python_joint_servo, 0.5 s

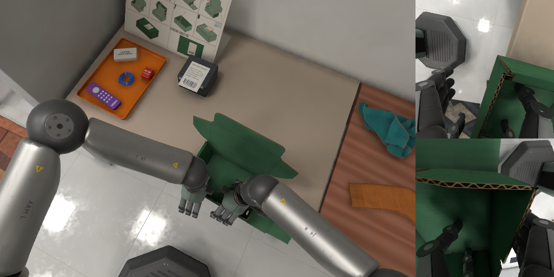R joints 99 23 -120 98 -51 14 -15, 496 -55 25, -10 22 -97, -100 -2 9, 84, tips 0 -51 145, 23 51 147, 0 51 147, -23 51 147. L joints 104 11 -125 101 -55 9 4, 479 46 20, -2 -1 -100, 99 11 -3, 113, tips 0 66 145, 23 -64 147, 0 -65 147, -23 -65 147. Torso joints 681. Base. Camera 346 -40 942, 33 14 -93, 44 -90 2
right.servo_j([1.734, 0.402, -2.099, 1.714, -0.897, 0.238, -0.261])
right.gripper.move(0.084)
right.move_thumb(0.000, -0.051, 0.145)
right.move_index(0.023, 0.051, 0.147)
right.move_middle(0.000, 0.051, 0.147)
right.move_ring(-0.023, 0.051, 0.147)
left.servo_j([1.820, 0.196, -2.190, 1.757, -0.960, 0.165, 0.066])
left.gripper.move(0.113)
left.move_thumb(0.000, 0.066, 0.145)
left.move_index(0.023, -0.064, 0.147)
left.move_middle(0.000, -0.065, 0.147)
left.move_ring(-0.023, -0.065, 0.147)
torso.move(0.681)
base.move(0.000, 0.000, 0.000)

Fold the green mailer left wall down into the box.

right.servo_j([1.705, 0.384, -2.109, 1.671, -0.894, 0.268, -0.281])
right.gripper.move(0.088)
right.move_thumb(0.000, -0.054, 0.146)
right.move_index(0.023, 0.052, 0.147)
right.move_ring(-0.023, 0.050, 0.147)
left.servo_j([1.835, 0.184, -2.219, 1.712, -0.969, 0.238, -0.070])
left.gripper.move(0.084)
left.move_thumb(0.000, 0.043, 0.147)
left.move_index(0.023, -0.052, 0.149)
left.move_middle(0.000, -0.052, 0.149)
left.move_ring(-0.023, -0.052, 0.149)
torso.move(0.679)
